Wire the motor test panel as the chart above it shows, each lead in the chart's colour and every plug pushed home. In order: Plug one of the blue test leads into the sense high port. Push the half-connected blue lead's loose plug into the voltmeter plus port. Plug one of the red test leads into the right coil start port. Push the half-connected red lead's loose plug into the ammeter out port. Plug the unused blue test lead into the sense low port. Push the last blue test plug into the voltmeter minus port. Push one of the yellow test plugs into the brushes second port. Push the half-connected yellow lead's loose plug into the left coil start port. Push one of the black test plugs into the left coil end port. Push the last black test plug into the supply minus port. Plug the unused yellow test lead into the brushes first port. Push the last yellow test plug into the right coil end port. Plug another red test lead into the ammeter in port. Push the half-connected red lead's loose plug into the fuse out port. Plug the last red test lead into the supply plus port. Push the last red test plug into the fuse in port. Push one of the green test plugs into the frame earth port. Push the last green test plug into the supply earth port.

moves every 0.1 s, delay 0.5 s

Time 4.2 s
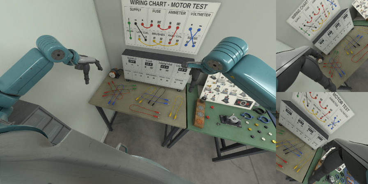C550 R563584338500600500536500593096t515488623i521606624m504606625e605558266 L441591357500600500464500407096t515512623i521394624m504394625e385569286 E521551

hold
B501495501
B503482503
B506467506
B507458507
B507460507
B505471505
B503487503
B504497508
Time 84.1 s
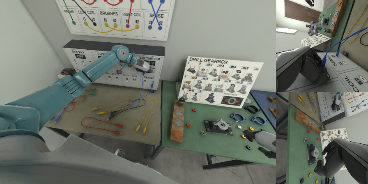C550 R618611277535592519453500588011t518528606i517566608m506543574e592599190 L511606383516582555404500528009t519471606i518436608m506457575e431575317 E521551

L498501482499493500500t501500501
L498500488499495500500t505499501
L499500494t505498500
hold
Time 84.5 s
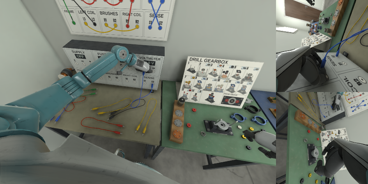C550 R618611277535592519453500588011t518528606i517566608m506543574e592599190 L510606381514582556403500523010t513471606i518436608m506457575e429576315 E521551

Lt502499500
hold
L500500500500499500500
hold
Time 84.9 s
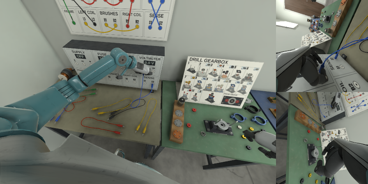C550 R618611277535592519453500588011t518528606i517566608m506543574e592599190 L509606376509582556401501516009t516471607i518436608m506457575e426578313 E521551

hold
hold
L501501500
L501502500
L501502500
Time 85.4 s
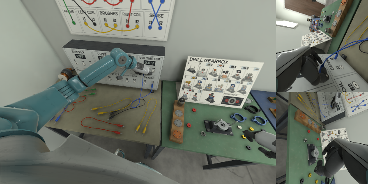C550 R618611277535592519453500588011t518528606i517566608m506543574e592599190 L509606376509583556401501515008t518470607i518436608m506457575e426578313 E521551

hold
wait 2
Lt500495500i501505500
hold
Li501506500
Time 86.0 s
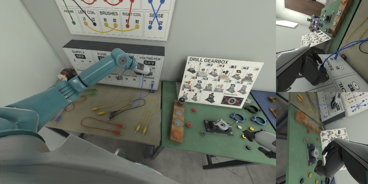C550 R618611277535592519453500588011t518528606i517566608m506543574e592599190 L509607376509583556401500515008t518470607i518436608m506457575e426579313 E521551

Li501506500
Lt500501500i501506500
Lt500498498i500505497m500500499
Lt501487491i502512490m500500497
Lt502481488i503516487
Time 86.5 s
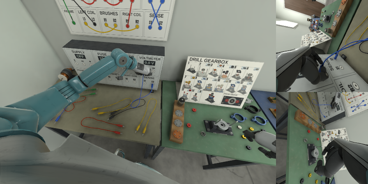C550 R618611277535592519453500588011t518528606i517566608m506543574e592599190 L509607376509583556401501515002t518466607i519441608m506457575e426579313 E521551

Lt502488493i502510493m500500497
Lt501492497i501508496m500500497
L501496500i501507497m500500497
Lt501491496i501508496m500500497
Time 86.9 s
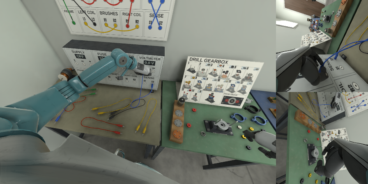C550 R618611277535592519453500588011t518528606i517566608m506543574e592599190 L509607376509583556401500515000t518464605i519446607m506457573e426579313 E521551

Lt501488494i502511494m500500497
Lt502485491i503513491m500500497
Lt502482489i503516489m500500497
Lt503479486i504518486m500500497
